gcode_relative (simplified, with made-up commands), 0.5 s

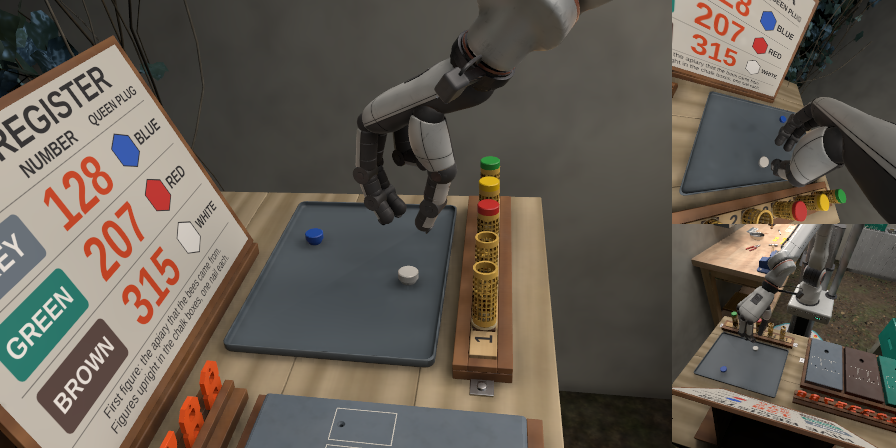R 623 -142 107, 2 -1 -100, 90 -44 2, 25, tips 21 43 176, 34 90 178, 9 90 178, -14 57 93, -30 55 84. Camera 479 542 498, 28 -82 -50, -96 -27 -9

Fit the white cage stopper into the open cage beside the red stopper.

G91 G1 X0.7 Y0.6 Z-9.5 A0.0 B0.0 C0.0 S25.7
